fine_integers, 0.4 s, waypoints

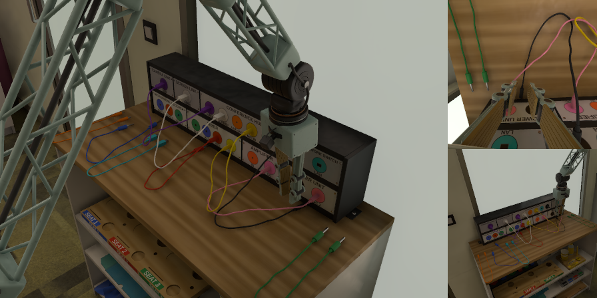R -15 -743 86, -2 -12 -99, 98 -20 0, 27. Base. Camera -547 -4 817, 61 -57 -56, -69 -73 0
-1528,-74274,8573,23665,19378,-1456,2689,0,0,0

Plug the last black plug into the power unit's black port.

-1507,-75154,2449,23533,19545,-1433,1390,0,-15,-1
